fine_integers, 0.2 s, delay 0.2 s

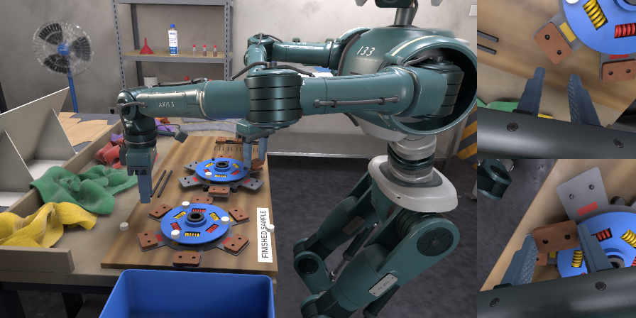R 358 -1 78, 0 -1 -100, 66 75 0, 48. L 602 209 78, 0 0 -100, -17 98 0, 29. Base. Camera 366 847 455, 4 -91 -40, -100 -5 2
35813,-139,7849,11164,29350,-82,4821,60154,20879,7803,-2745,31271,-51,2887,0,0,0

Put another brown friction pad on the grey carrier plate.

35647,5257,7393,7963,30392,28,3700,64049,25597,4676,-2719,31246,73,2887,-5,-16,-1
